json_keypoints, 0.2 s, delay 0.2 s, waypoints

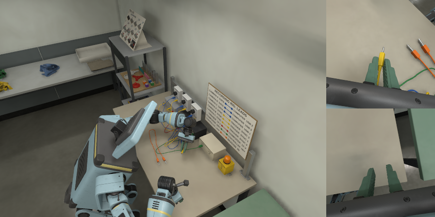R 417 -308 144, 33 9 -94, 26 -97 0, 25. L 545 63 87, -38 -49 -78, -79 61 0, 12. Base. Camera 249 -933 1310, 13 77 -63, 98 -20 -4
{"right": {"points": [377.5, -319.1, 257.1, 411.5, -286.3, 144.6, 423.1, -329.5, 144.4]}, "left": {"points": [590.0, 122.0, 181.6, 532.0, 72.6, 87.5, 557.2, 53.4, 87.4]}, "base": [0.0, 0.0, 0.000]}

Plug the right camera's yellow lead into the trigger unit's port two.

{"right": {"points": [377.6, -318.9, 257.6, 412.0, -286.2, 145.2, 423.3, -329.5, 144.9]}, "left": {"points": [562.3, 151.2, 218.7, 524.9, 82.9, 126.9, 543.5, 75.6, 126.9]}, "base": [0.3, 0.2, -0.001]}
